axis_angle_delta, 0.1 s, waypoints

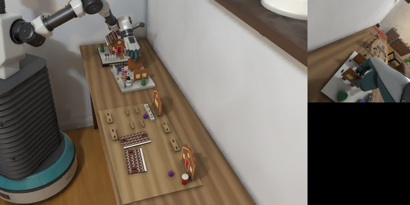R 434 -564 95, -1 -1 -100, -65 -76 1, 2, tips 15 38 124, 23 55 124, 6 53 126, -10 43 56, -22 42 51. Base. Camera -964 -1238 955, 74 29 -60, 39 -92 3

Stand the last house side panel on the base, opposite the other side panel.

position: 0.0 0.0 -0.2; rotation: 0.26 -0.25 0.93 0.1; gripper: 0.0; thumb: 0.0 1.1 -0.4; index: -0.1 -0.3 -0.1; middle: 0.0 -0.8 -0.4; ring: 0.0 -0.1 0.1; little: 0.0 0.0 0.0
base: 0.0 0.0 0.0
